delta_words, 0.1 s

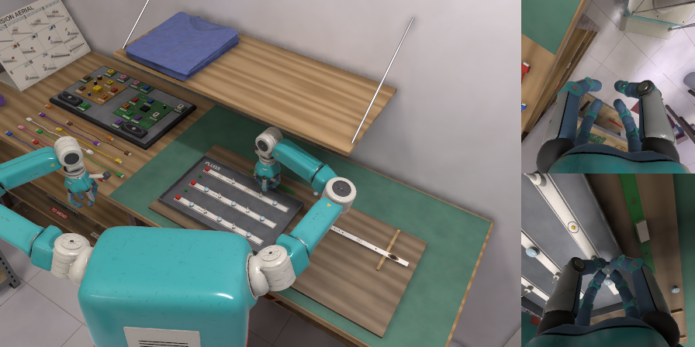R 55 1234 1155, 0 100 0, 97 0 -25, 12, tips 0 -13 122, 13 0 122, 0 12 122, -13 0 122. L -532 1168 1013, 0 100 0, 78 0 -63, 29, tips 0 21 123, 21 0 123, 0 -21 123, -21 0 123. Base. Camera 2116, 2 71 70, 100 -3 0

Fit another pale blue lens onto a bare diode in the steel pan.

R down 1 away 2 close 12t500508496i488500494m500488494r512500494 L down 1 away 2 tipaway 0 open 1t500500500i500500500m500499500r500500500 B501499513
